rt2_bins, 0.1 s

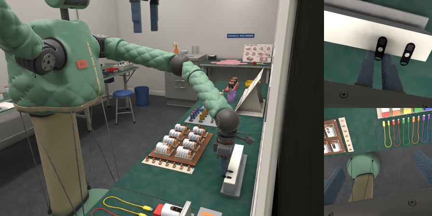R 675 -401 615, 0 0 -100, 0 -100 0, 110. L 900 -206 69, 0 0 -100, -7 -100 0, 13. Camera 958 -1064 624, -33 89 -33, 94 34 -3

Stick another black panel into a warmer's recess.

0 128 128 128 128 128 128 0 128 128 129 128 128 128 232
